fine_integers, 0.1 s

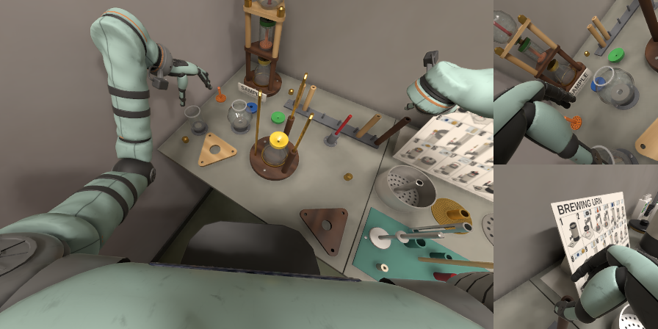R 515 -453 965, 56 -11 -82, -20 -98 0, 20, tips 13 16 104, 13 62 105, 5 36 62. L 531 184 972, 0 0 -100, -77 64 0, 81, tips 13 10 103, 18 -89 104, 3 -90 105. Base. Head 4 55. Camera 141 4 1321, 43 4 -90, 7 -100 -1
51451,-45340,96467,29292,-3004,9197,2018,1255,1645,10431,1278,6219,10518,511,3626,6192,53129,18446,97232,13325,-28421,-41,8060,1277,1031,10332,1780,-8902,10426,344,-8950,10525,0,0,0,661,9662

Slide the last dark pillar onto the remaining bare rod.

51315,-46031,95378,29042,-3697,9122,2012,1240,1655,10431,1329,6205,10517,494,3645,6194,53130,18450,97227,13323,-28419,-39,8060,1277,1031,10332,1780,-8901,10427,344,-8950,10525,-4,-18,5,661,9662
